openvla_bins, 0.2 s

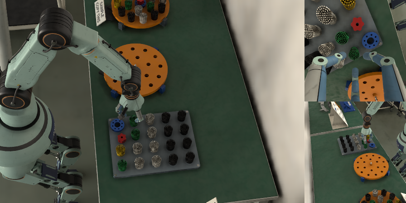R -81 51 1798, -2 53 85, -58 -70 42, 48, tips 0 -34 147, 27 16 146, -27 15 146. Base. Camera 1649, 3 -53 -85

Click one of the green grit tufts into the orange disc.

128 128 128 128 128 128 90 128 128 128 128 128 128 128 128 128 128 128 128
